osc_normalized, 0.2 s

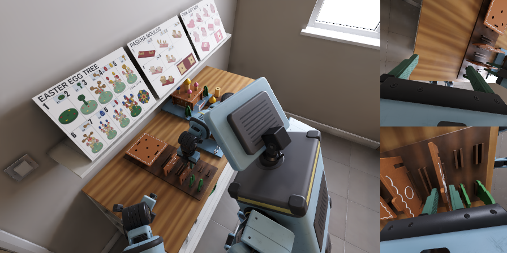R 466 18 929, 0 1 -100, -100 -1 0, 26. L 463 343 1039, 26 -31 -91, 5 -94 33, 110. Base. Camera 154 500 1858, 36 -57 -74, -86 -51 -1

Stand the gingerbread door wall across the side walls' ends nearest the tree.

[0.002, -0.002, -0.028, 0.000, 0.000, 0.000, 0.52, 0.000, 0.000, 0.000, 0.000, 0.000, 0.000, -1.00, 0.000, 0.000, 0.000]
